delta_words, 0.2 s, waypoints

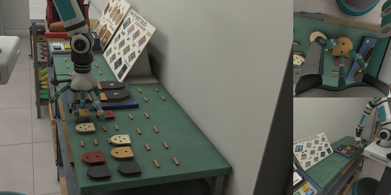R -187 594 1137, 0 100 0, 46 0 89, 47, tips 0 -32 148, 111 -36 130, 19 25 148, -19 25 148, -112 -37 129. Base. Camera 641, 3 42 91, 100 -8 0

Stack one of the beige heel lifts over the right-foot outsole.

R left 5 up 26 away 16 tipaway 0 close 15t500517492i501500500m487484490r513487492l499500500 B500499500
